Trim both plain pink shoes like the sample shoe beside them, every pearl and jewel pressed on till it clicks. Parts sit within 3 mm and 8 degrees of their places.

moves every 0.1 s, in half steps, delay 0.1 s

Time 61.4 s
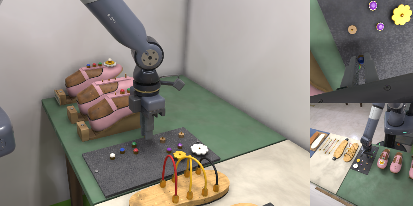C527 R493612434500600500547500412013e442483424

R461414543
R451430557
R441448566
R437470574
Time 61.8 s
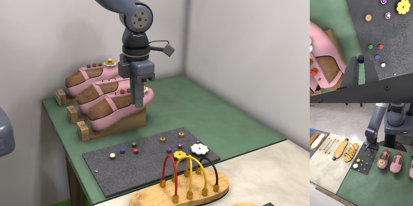C527 R485596443500600500547500412013e430475426

R437488574
R449508556
R469522536
R485518517
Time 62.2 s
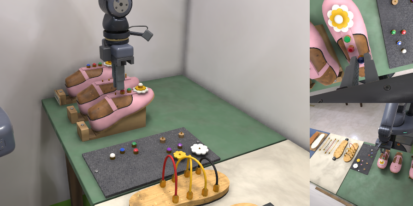C527 R472593457500600499547499412013e422471431

hold
R499500498
hold
hold
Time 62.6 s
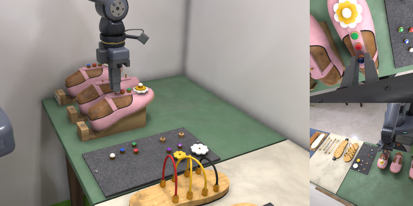C527 R471595460500600500547500412013e422472433

hold
hold
R501500497
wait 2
R500500500
hold
R500502500
R499506498
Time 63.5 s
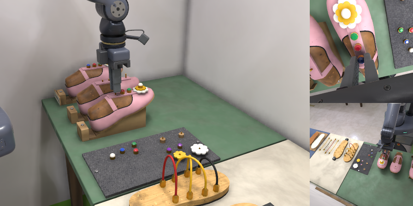C527 R471595460500600500547500412013e423472433

R499508498
R499508498
R500510500
R500510500
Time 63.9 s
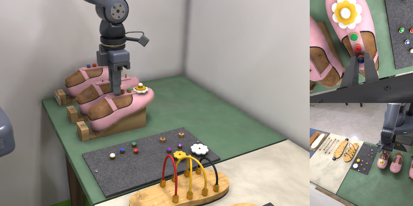C527 R471597460500600500547500412013e424473433

R500506500
hold
hold
R500506500502500499510
R500506500502500499507
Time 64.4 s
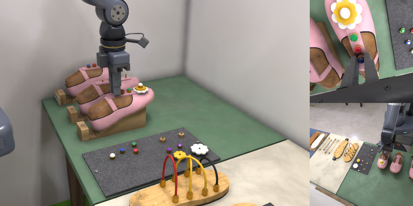C527 R471598460500600500547500412013e424473434

hold
R499500498
R499492498
R499478498
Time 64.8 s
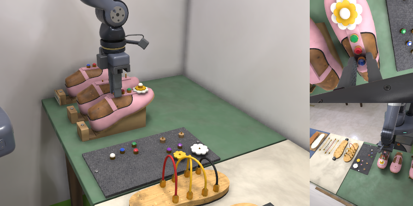C527 R471599460501600500547500412020e424473434

R499474498
R499482498
hold
hold
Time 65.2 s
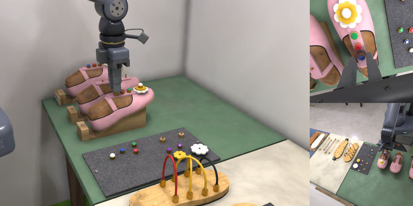C527 R471595460501600500547500412020e422472432

R500498500500500500480
hold
hold
hold
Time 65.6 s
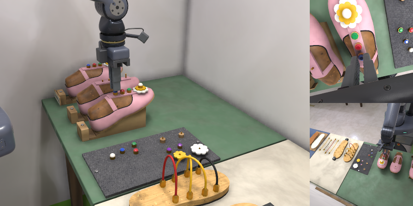C527 R471594460500600500547500412001e422471432

R499502498
R499506498
R499512498
R499518498
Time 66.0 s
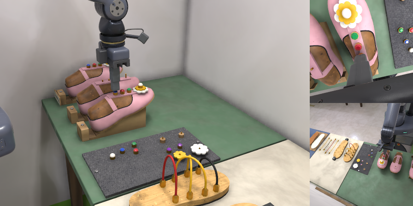C527 R471595460501600500547500412000e422472433

R499524498
R499530498
R499532498499500503500
R499518498
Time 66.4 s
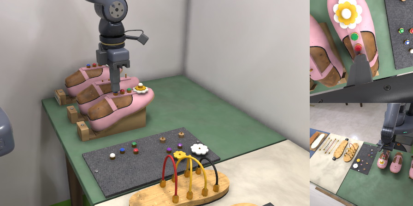C527 R471596460501600501547500412000e423472433

R499504498498500501520
R499498498
R499494498
hold
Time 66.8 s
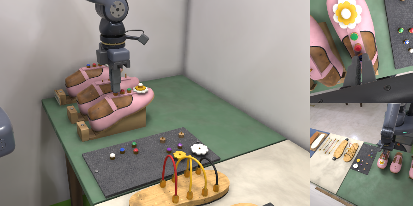C527 R471595460500600500547500412016e422472433

hold
R500508500
R500520500
R499518498
